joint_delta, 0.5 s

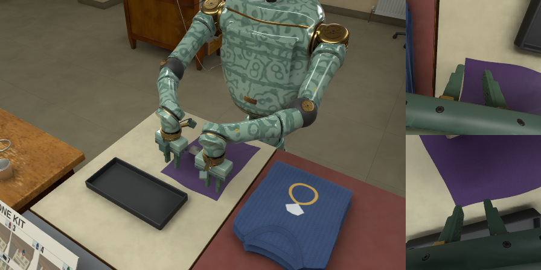R joints 70 5 -61 56 91 -117 -94, 581 -69 62, 1 -2 -100, 7 100 -2, 34. L joints 75 11 -68 54 98 -111 -104, 595 112 66, -1 0 -100, 2 -100 0, 30. Torso joints 334. Base. Camera 1224 510 898, -63 -44 -64, -57 82 0

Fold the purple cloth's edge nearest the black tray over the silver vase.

R494464509373442600327496 L479437493412432579446500 B500500500
